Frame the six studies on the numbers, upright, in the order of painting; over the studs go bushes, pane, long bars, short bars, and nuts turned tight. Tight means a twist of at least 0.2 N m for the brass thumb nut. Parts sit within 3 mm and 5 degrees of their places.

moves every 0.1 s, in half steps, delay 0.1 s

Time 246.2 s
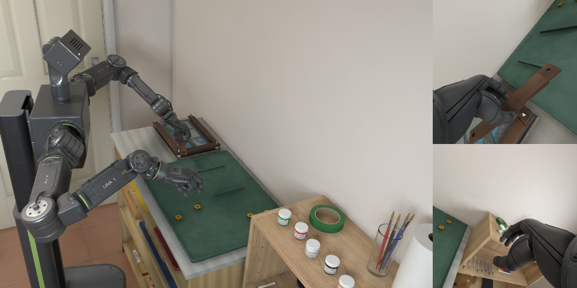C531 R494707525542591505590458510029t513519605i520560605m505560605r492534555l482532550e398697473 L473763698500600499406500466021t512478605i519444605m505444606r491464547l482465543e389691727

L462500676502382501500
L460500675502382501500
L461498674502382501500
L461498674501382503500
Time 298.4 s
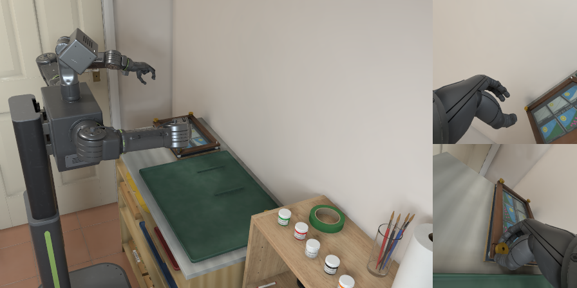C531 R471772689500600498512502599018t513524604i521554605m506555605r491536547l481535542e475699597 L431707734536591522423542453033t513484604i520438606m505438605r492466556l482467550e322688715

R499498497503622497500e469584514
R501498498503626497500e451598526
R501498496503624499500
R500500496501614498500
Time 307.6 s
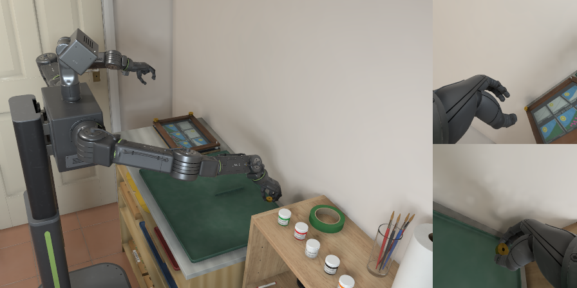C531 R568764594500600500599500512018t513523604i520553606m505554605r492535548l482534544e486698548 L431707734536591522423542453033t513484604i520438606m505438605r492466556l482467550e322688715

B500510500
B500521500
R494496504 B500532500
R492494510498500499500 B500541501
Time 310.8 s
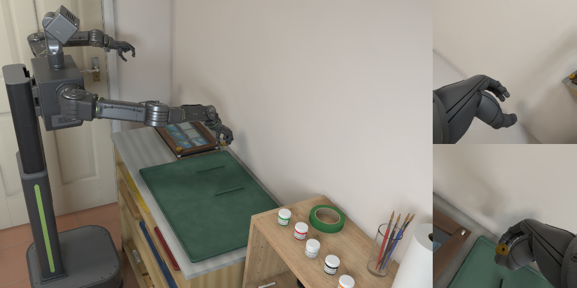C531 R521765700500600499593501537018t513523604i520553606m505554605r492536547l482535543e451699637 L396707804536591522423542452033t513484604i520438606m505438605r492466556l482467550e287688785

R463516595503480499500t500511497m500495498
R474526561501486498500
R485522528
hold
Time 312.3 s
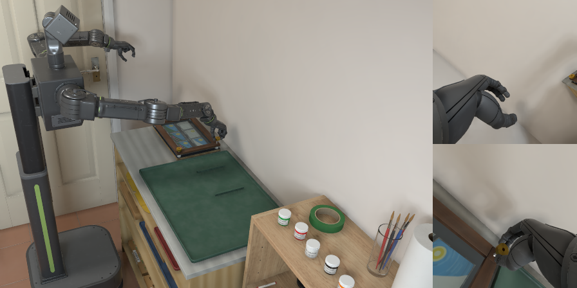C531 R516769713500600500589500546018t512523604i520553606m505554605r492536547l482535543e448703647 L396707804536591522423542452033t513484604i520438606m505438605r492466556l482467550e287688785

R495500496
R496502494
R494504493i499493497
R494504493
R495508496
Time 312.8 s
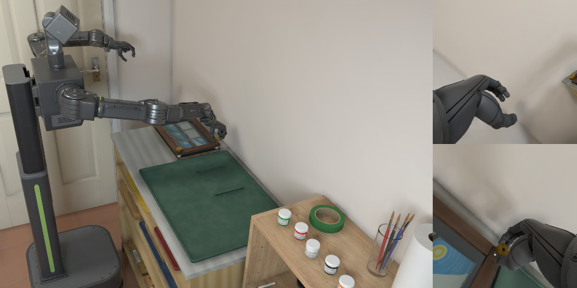C531 R516769713500600500589500546018t512523604i520552605m505554605r492536547l482535543e449703646 L396707804536591522423542452033t513484604i520438606m505438605r492466556l482467550e287688785

R497510497
R497510497
Rt502511497
hold
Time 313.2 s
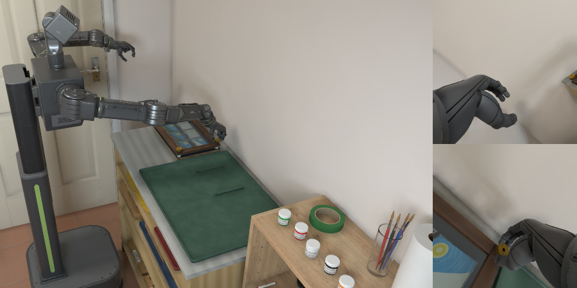C531 R516771713500600500589500546018t512523604i520552605m505554605r492536547l482535543e448704646 L396707804536591522423542452033t513484604i520438606m505438605r492466556l482467550e287688785

hold
hold
R497502497
R497506497
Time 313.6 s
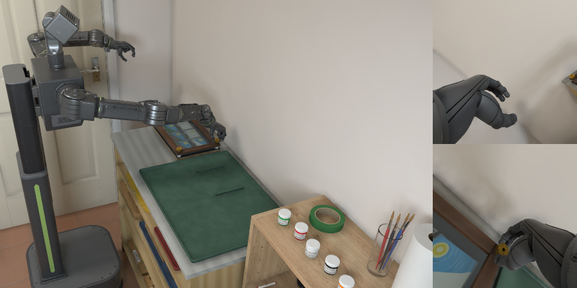C531 R516771712500600500589500546018t512523604i520552605m505554605r492536547l482535543e448705646 L396707804536591522423542452033t513484604i520438606m505438605r492466556l482467550e287688785

hold
hold
hold
hold
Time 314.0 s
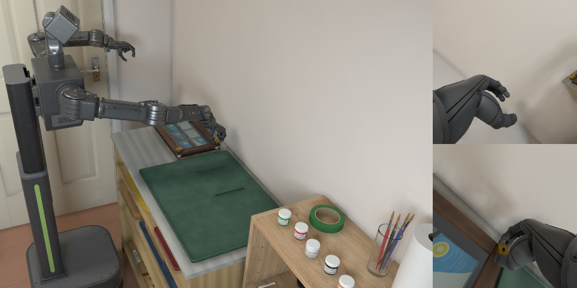C531 R516772713500600500589500546018t513523604i520553605m505554605r492536547l482535543e448705646 L396707804536591522423542452033t513484604i520438606m505438605r492466556l482467550e287688785

R500496496500482500500t501508499i499495499m500496499 L507504494i500501500
R500494494500466500500t500503500i500498500m500498500 L521512491499500502500t500495499i500503499m500503499r500500499l500500499
R500494494500466500500t500499500i500501500m500501500 L554532482495498507500t500499500i500501500m500502500r499500500l500500499
L589554474493496512500t500496500i500502500m500502500r500500499
Rt499498499i500501499m500502499 L621574465490496515500t500501500i500499500m500500501r500501500l500500501
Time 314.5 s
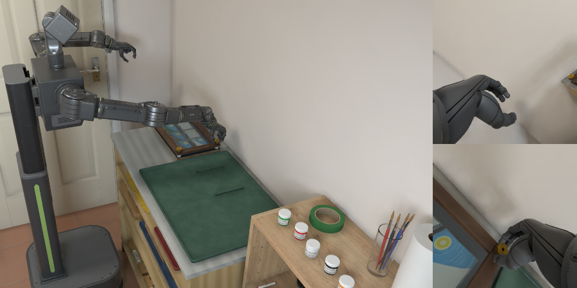C531 R516772712500600500582500557020t514522605i520554606m505555606r492536547l482535543e448706646 L398709803535591522423541452029t513481604i520440605m505439605r492466555l482467550e290688787

Rt499498500i500502500m500503500 L640586459489496517500t500501500
R500498496500498500500t499497500i500503500m500504500 L649592457489496517500i500499500m500499500r500500501
Rt499497500 L653594454489494517500
Rt500499500i500502500 L653594454489494517500e691528505
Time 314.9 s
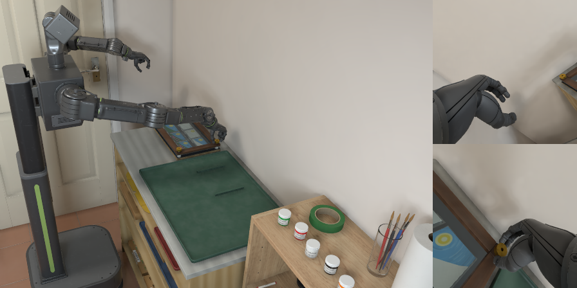C531 R516772712500600500580500560027t513519604i520557605m505559605r492536547l482535543e448706645 L421723798525596516420529447030t513482604i520439605m505439606r492467556l482467550e321691797

R497498497i500502500m500501500r500498502l500499501 L653594454489494517500e687528486
Ri500502500m500501500r500498505l500498504 L655594454489496517500
Ri500502500r500499504l500499503 L654594456489496517500
Rr500500503l501499505 L654596456489496517500
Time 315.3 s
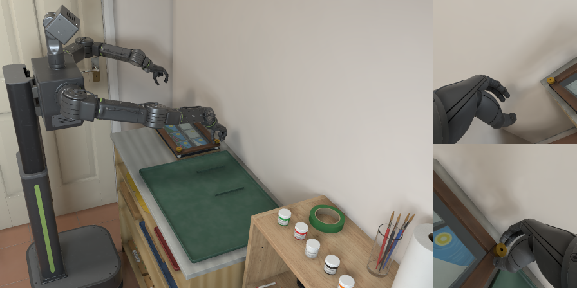C531 R516772712500600500579500561029t513518604i520559605m505560605r492534549l482534544e448706645 L442736792516598511419519444031t512482604i520439605m505439605r492466556l482467551e343694795

Rr500501503 L652596456489494517500
Rl501499503 L645594457487494517500
Rr500500503 L631590460488494515500
Rl500500501 L598582469492496510500
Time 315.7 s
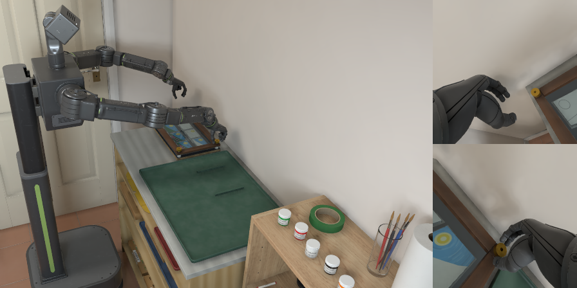C531 R516772712500600500579500561030t513518604i520560605m505561605r492535553l482533549e448706645 L466752786505600504420506441031t512482604i520439605m505439605r492466556l482467551e370701783

L564570479496498505500
L530548488
hold
hold
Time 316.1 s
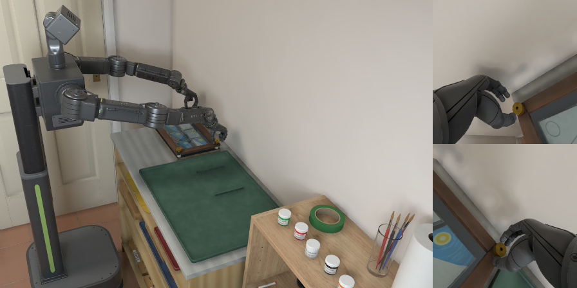C531 R516772712500600500579500561030t513518604i520560605m505561605r492534555l482533550e448706645 L480764781499600500420499439031t513482604i520439605m505439605r492466556l482467551e385706769

hold
hold
hold
hold
hold
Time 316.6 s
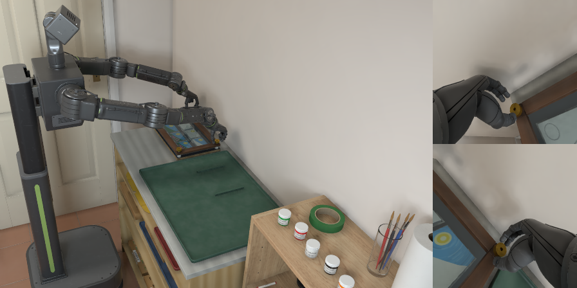C531 R516772712500600500579500561030t513518604i520560605m505561605r492534555l482533550e448706645 L480765782500600500420500439031t512482604i520439605m505439605r492466556l482467551e386707768

R492498499
hold
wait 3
L497504497
L495510496
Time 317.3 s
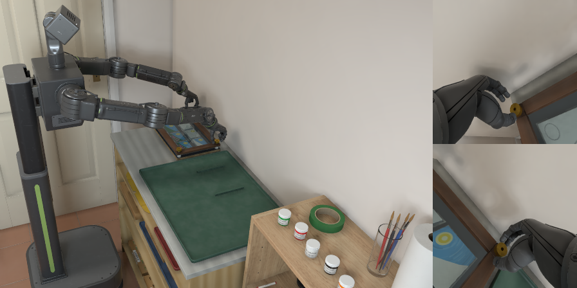C531 R516772712500600500579500561030t513518604i520560605m505561605r492534555l482533550e448706645 L480765782500600500420500439031t512482604i520439605m505439605r492466556l482467551e386707768

L495522496
L496528499
L496528499
L496524499
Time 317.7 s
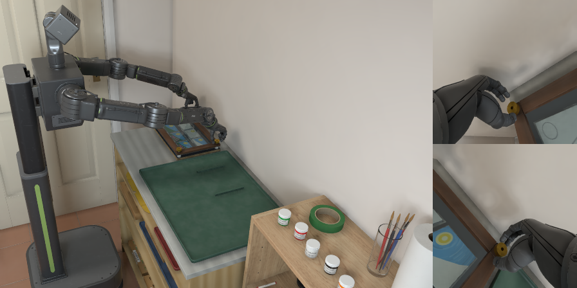C531 R516772712500600500579500561030t513518604i520560605m505561605r492534555l482533550e448706645 L480768781500600500420500439031t513482604i520439605m505439605r492466556l482467551e386709767

L496516499
hold
hold
hold
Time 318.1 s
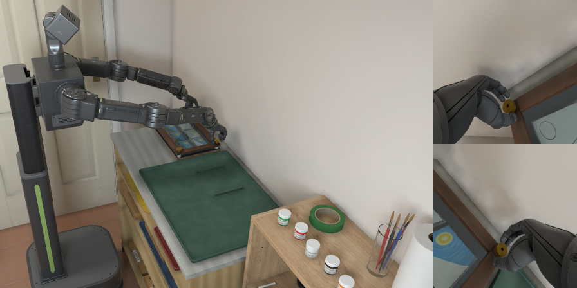C531 R516772712500600500579500561030t513518604i520560605m505561605r492534555l482533550e448706645 L480772781500600500420500439031t512482604i520439605m505439605r492466556l482467551e387710765

hold
R494496498500504500500t500504500i500496500m500495500 L496498499500504500500t500496500i500505500m500505500
R496496499500508500500 L496498499500508500500
R496496499500514500500t500504500i500496500m500495500 L496498499500512500500i500505500m500505500
R496498500500520500500t500504500i500496500m500497500 L496498499500520500500t500500501i500501500m500501500
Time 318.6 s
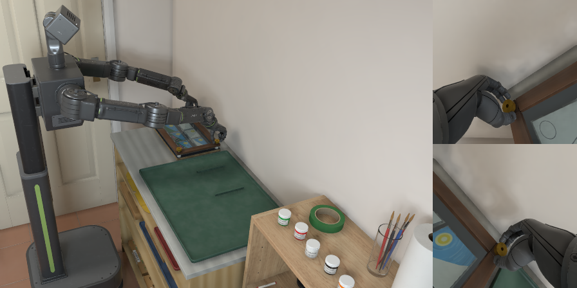C531 R516772712500600500581500559023t513521604i520557605m505556605r492534555l482533550e448706645 L480772781500600500419500441024t513480604i520443605m505443605r492466556l482467551e387710766

R496498500500540500500i500499499m500499499e498488523 L498498499500542500500t501492498i499503499m500503498r500500499l500500499e495494507
R496498499500560500500t501515496i499494498m500494497r500500499l500500499 L498498499500560500500t502480494i499509497m500508496r500500497l500500498
R496496499501554498500t503527489i498488496m499488494r500500497l500500498 L497496501501554498500t503469487i498514495m499514494l501500498
R496496499501536498500t504529488i498487496m499486494l501500498 Lt503469486i498513495m499513494l501500498
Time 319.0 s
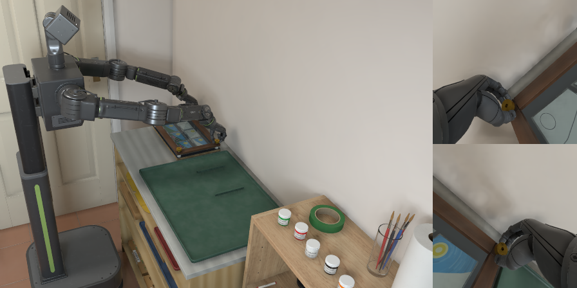C531 R516772712499600500593501536018t512524604i520555604m505555604r492534554l482533549e448704648 L480772781499600500407500464017t515477604i520447604m505447604r492466554l482467549e385710768

Rt504524490i498489496m499488495l501500498 Lt502468485i498514495m499514494r500500498l501500498
Rt504526489i498487496m500486494r500500498l501500498 Li498515495r500500498
Rt503523491i498489497m500487495r500500498l500500498 Lt500469486r500500498l500500498
Rt503525490i498487496r500500498l500500498 Lt499471487i499514495m501513495r500500498l500500498
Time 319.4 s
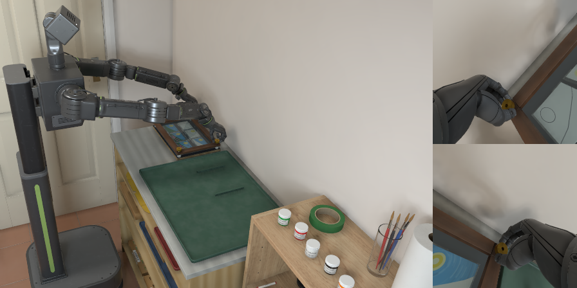C531 R516772712500600500596500530017t513524604i520554605m505554604r492534551l483533546e448703649 L480772781500600500405500470016t516476604i519447605m504447604r492466552l483467547e384710768

R496496499500492500500t501514496i499494498m499493498r500500499l500500499 L497496503500492500500t499484495i500507498m501506498r500500499l500500499
R496496499500476500500t500501500i500500499m499500500r500500501l500500501 L497496503500476500500t500499500i500500499m499500500r500500501l500500501
R498496499500458500500t500499500i500501500m500501500 L499496502500458500500t500501500i499499500m499499500
R496498499500442500500t500499500i500501500m500502500 L497496501500442500500i499498500m499499500
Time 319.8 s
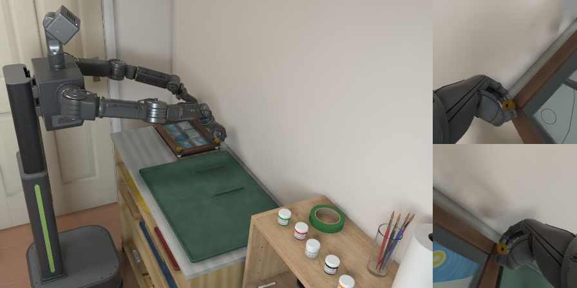C531 R516772712500600500592500539021t513522605i520555605m505555605r492534551l482533546e448704647 L480772781500600500408500461020t515479605i520446605m504446605r492467552l482467547e385710768

R497498497500444500500t500499499i500502500m500502499 L498496499500444500500t500500499i499498500m500498499
R497498497501460498500t499498499i500503500m500503499 L496498499500460500500t501501499i500497500m500497499
Rt499498500i500503500 Lt501502499i500496500m500497500
Ri500501500m500502500 L496498499i500498500
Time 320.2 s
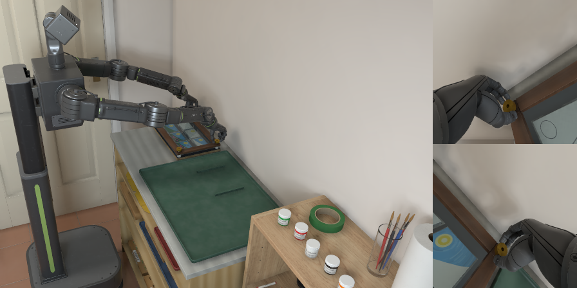C531 R516772712500600500580500559025t513520604i520558605m505558604r492534551l482533547e448705645 L481771782500600500419500441024t515480604i519444605m504444604r492467552l482467547e387710766

R496496499500498500500t500498500i500501500r500500502l500500501
Ri500501500m500502501 Lt499501500i500499500m500498500r500500501l500500501
Rt500499500l500500501 Lt498501501m501497501r500500502
Ri500501501r499500502l500500501 Lt497501501i501498501l500500501
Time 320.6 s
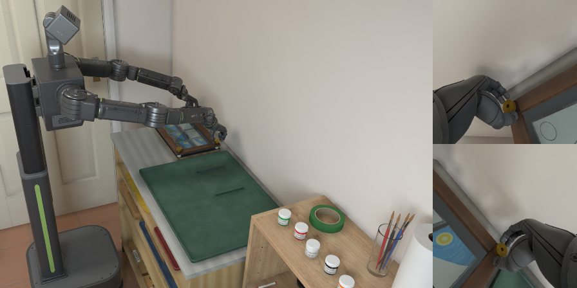C531 R516772712500600500579500561029t513518604i520559605m505560605r492534553l482533548e448706645 L481771782500600500421500439028t515482604i519441605m504441604r492467553l482467548e387709765

Rl500500501 Lr500500502l500500501
Ri500501500r500500502l500500501 Lm501499500l500500501
Rl500500501 Ll500500501
R494498498r500500501l500500501 L495498496r500500501l500500501
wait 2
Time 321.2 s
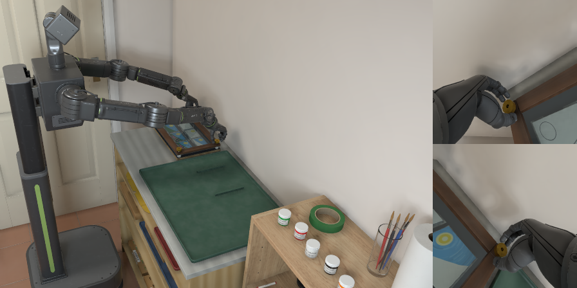C531 R516772712500600500579500561030t513518604i520561605m505560605r492534555l482533550e448706645 L480771781500600500421500439030t513483604i520440606m505439605r492467555l482467549e387709765

hold
R496498499500504500500t500502500i500498500m501498500 L496498499500504500500t500497500i500504500m500502500
R496498499500508500500t500504500i500496500m501496500 L496498499500508500500t500495500i500506500m500505500
R496498499500514500500t500504500m500495500 L496498500500512500500
R496496499500520500500t500504500i500496500m500495500 L496498499500520500500t499496500m500505500
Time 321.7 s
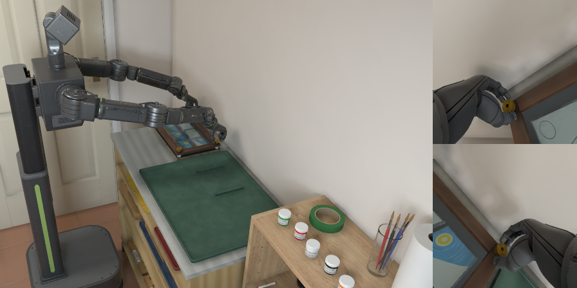C531 R516772712500600500581500558024t513521604i520557605m506557605r492534556l482533550e448706645 L480772781500600500419500442023t513479604i520445606m505443605r492467555l482467550e387710766

R494496498500542500500t500501500i500496500 L494498498500542500500t500495499i500504499m500502499
R494496498500560500500t501507499i500498500m500498499r500500499 L494498498500560500500t501485495i499509497m500506497r500499498l501500499
R496498499501554498500t502517495i499494498m499494497r500500497l501500498e493490534 L494498500501554498500t501480493i498511496m499508496r500500497l501500498
Rt503524491i498490496m499490495 L496496500t501478492i498512496m499510496
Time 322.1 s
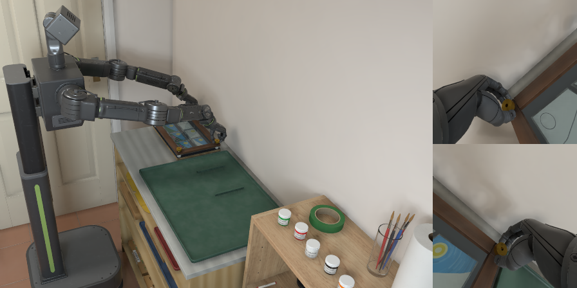C531 R516772712499600500593501536019t512523604i520555605m505554605r492534555l482533549e448704648 L480772781499600500407499464017t514476604i520447605m505445604r492466554l482467549e385710768

R496496499t504525490i498489496m499489495 Lt501476491i498513496m499511496r500500498l500500498
Rt505527489i498488496m500488495r500500498l501500498 Lt501473489i498515495m500512495r500500498l500500498
R496496499500502500500t505529486i498486495m500487494r500500498 Lt501471487i498516494m500513494r500500498
Rr500500498l500500498 Lt500474489i498513495m500511495r500500498l500500498
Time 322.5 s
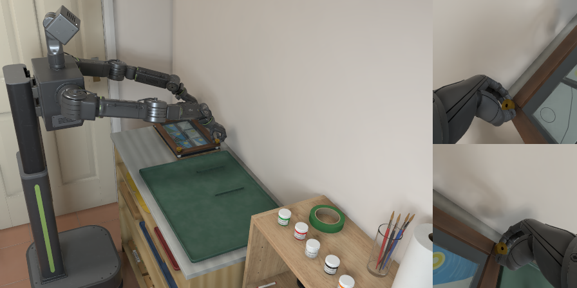C531 R516772712500600500595500530017t512525604i519555605m505553604r492534552l483533547e448703649 L480772781500600500405500470016t515476604i520448605m505446604r492466551l482467546e384711768

Rt505530486i498483494m499486494r500500498l500500498 Lt499479492i498511496m500508497r499500498
R497496501500492500500t502516495i499491498m500493497r500500499l500500499 L497496501500492500500t499489497i499505498m500504498r500500499
R497498501500476500500t500500501i501500500m501500500r500500501l500500501 L497498501500478500500t501500500i500501500m500501500r500500501l500500501
R496498500500458500500t500499500i500501500m501501500 L497498501500458500500t500501500i500499500m500499500
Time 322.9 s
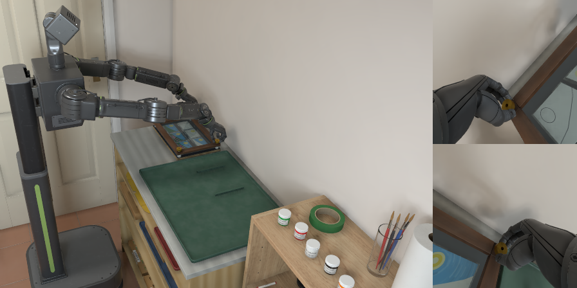C531 R516772712500600500594500533018t512523604i519555605m505553604r492534551l482533545e448703648 L480772781500600500406500467018t514477604i521447605m504446604r492467550l482467545e385711768

R496500500500442500500t500499500i500502500m500502500 L498498499500442500500t500501500i500499500m500499500
R496498500500444500500t500499499i499502500m500502500 L496498499500444500500t500501500i500498500m500498500
R496498499501460498500t500498500i500503500m500503500 L496498499501460498500t500501500i500497500m500497500
Rt500497500i500503500m500503500 Lt500504500i499493500m500495500r500500502l500500501e513494488
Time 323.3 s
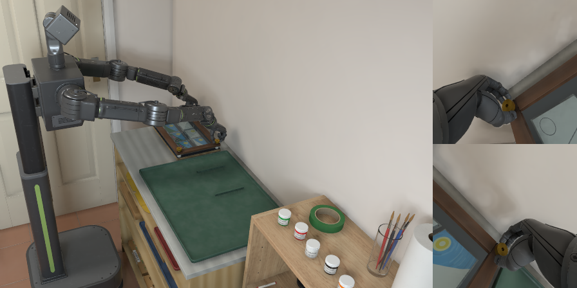C531 R516772713500600500581500558023t512521604i519558605m505556605r492534552l482533546e448705646 L480772781500600500419500442023t514480604i521444605m504443605r492467551l482467546e387710766

Rt500498500i500501500 Lt499504500r500500503
R494498498500498500500t500498500m500502500r500500501l501500501 Lt499503500i500497500m501498501l501501502
Ri500501500m500502500r500500502l500500501 Lt499500500i500499500l501501502
Rl500500501 Lm501500500r500500502
